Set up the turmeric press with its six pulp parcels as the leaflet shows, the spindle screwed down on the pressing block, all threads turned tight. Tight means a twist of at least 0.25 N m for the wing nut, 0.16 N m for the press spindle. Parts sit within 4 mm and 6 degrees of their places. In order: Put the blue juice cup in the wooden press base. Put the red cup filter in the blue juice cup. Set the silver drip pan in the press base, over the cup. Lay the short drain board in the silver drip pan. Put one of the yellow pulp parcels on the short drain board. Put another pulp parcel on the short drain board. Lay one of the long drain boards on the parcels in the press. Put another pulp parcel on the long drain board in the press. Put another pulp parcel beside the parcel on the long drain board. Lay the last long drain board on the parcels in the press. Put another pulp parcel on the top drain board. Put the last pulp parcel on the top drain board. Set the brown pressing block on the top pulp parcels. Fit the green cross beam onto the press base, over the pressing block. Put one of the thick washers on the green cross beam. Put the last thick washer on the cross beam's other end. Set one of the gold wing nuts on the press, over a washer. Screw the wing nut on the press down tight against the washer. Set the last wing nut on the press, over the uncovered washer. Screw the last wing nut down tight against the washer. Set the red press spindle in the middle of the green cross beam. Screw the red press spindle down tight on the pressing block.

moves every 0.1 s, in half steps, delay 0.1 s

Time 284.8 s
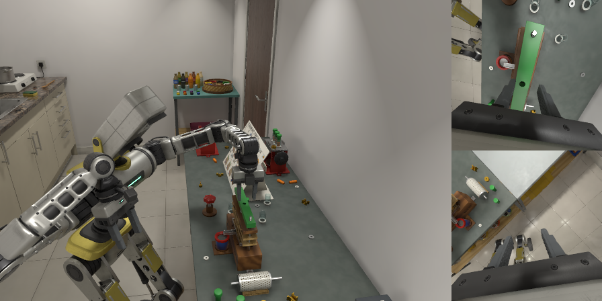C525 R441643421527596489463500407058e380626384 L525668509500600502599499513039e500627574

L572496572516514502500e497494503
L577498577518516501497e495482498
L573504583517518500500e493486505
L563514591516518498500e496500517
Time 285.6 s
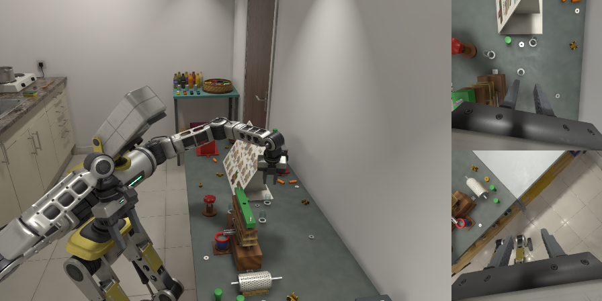C525 R441643421527596489463500407058e380626384 L551674547504596527599500487030e497628585

L480568584516516498500
L479568582516516496500
L478570578514516497500
L480572573514514497500
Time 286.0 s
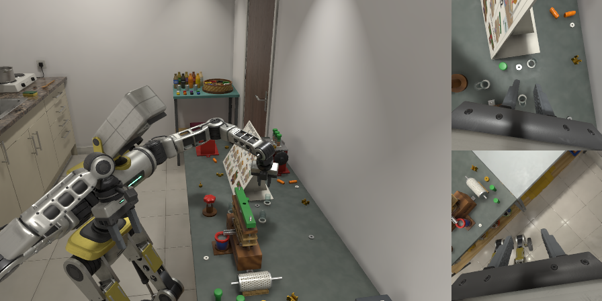C525 R441643421527596489463500407058e380626384 L547690566511592538597500474030e491635600

L487574553514514497500
L493570531511512495500
L496554512506506498500
L500534504502502499500
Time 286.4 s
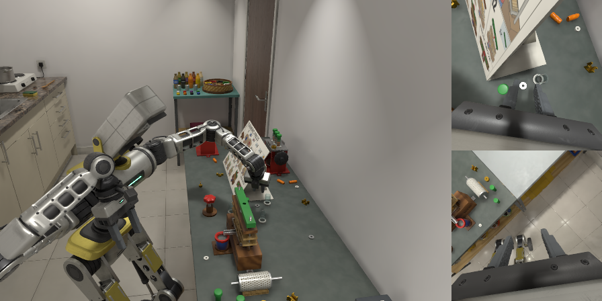C525 R441643421527596489463500407058e380626384 L544704576517588544594500465030e488640604

L500516500
hold
hold
hold
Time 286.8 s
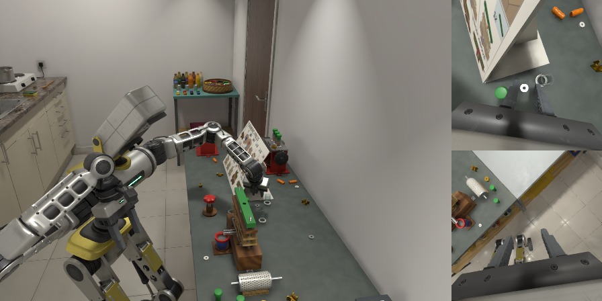C525 R441643421527596489463500407058e380626384 L544709577517588545593500464030e488641604

hold
L502518499
L502538499
L502550499
L501552497
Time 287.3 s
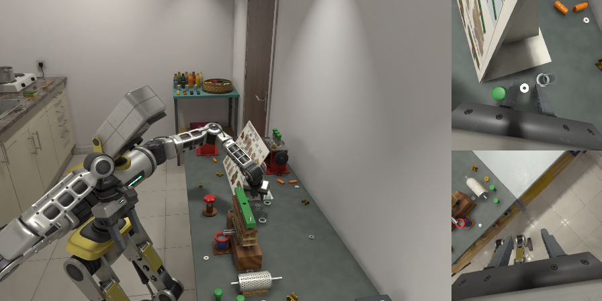C525 R441643421527596489463500407058e380626384 L544716576517588545593500464030e490643603

L501542497
L500528500
L500512500
hold
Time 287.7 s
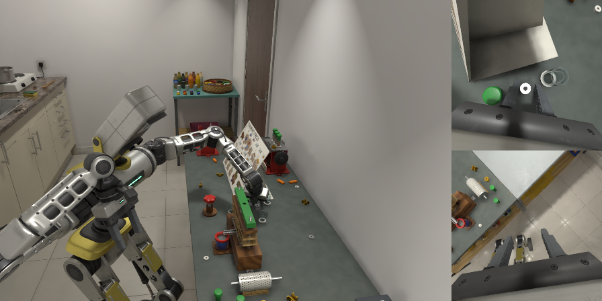C525 R441643421527596489463500407058e380626384 L544722576517588545593500464030e491646601

hold
L500500500500500500496
hold
L500500500500500500496
L500500500500500500496
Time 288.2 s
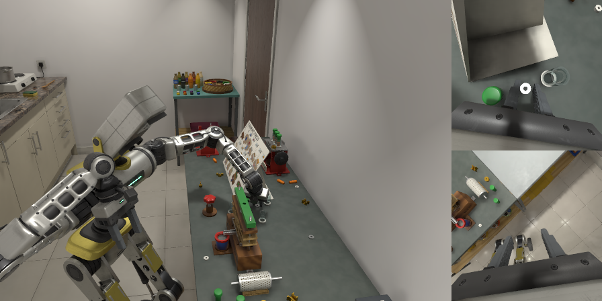C525 R441643421527596489463500407058e380626384 L544722576517588545593500464024e491646601

L500500500500500500496
L500500500500500500496
L500500500500500500496
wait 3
L500480500
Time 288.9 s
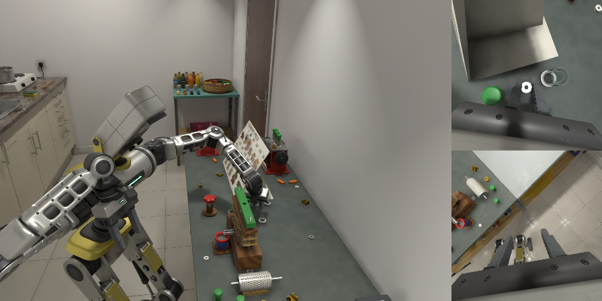C525 R441643421527596489463500407058e380626384 L544722576517588545593500464020e491646601

L500456500500502500500
L500430500500508500500
L500412500500514500500
L502402499500518500500
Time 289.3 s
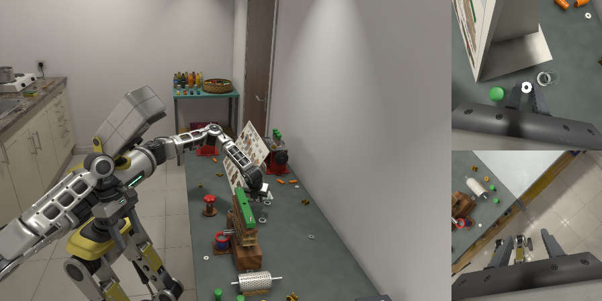C525 R441643421527596489463500407058e380626384 L544713576519588544592500462020e489643604

L502400499501520502500
L502398499501522502500
L502400495500522500500e485470510
L500402483502522499500
